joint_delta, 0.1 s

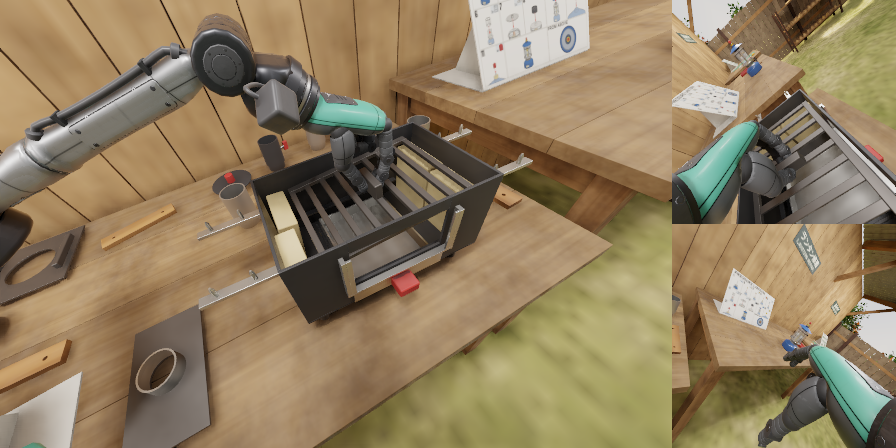R joints 89 132 -44 126 116 -36 4, 480 -442 313, 46 1 -89, 89 0 46, 96, tips 16 -13 123, 24 106 124, 6 106 126, -10 40 66, -21 39 59. L joints 114 63 -74 119 92 -59 7, 556 105 168, 7 -11 -99, -63 77 -13, 6, tips 16 -34 124, 23 -55 126, 6 -54 126, -9 -40 59, -20 -37 55. Torso joints 48. Base. Head 20 23. Camera 274 32 389, 61 32 -72, 31 -94 -15

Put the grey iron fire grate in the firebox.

R502501498501501500499500t500500499i500500500m500500500r500500500l500500500 L501512505510508496498494t503464482i496519491m498519488r500500499l501500501 B500500500
